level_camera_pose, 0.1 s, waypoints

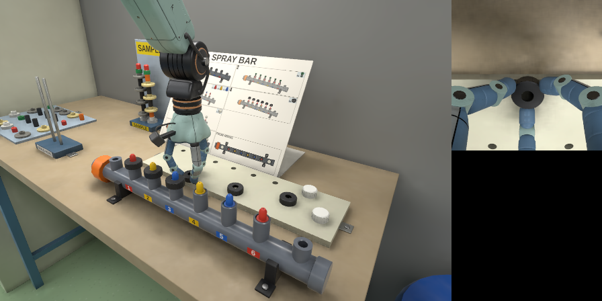R -79 322 552, 0 100 -1, -41 0 91, 29, tips 0 -21 147, 20 12 147, -19 11 146. Base. Camera 353, 0 43 90, 100 -1 0
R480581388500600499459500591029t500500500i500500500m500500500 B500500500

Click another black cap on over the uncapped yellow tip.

R480580388500600499459501591014t500512495i485491493m515491492
